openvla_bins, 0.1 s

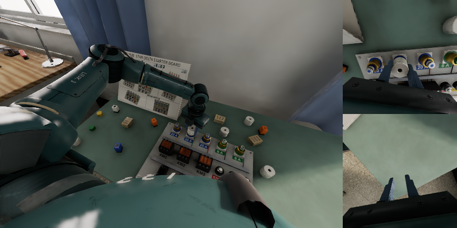R 521 273 258, -1 68 73, 71 -52 48, 29. L 97 74 598, 0 68 73, 73 50 -47, 38. Base. Head 25 47. Camera 546, 0 -68 -73

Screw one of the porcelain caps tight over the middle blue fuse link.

128 128 128 128 128 128 66 128 128 128 129 153 155 67 128 128 128 128 128
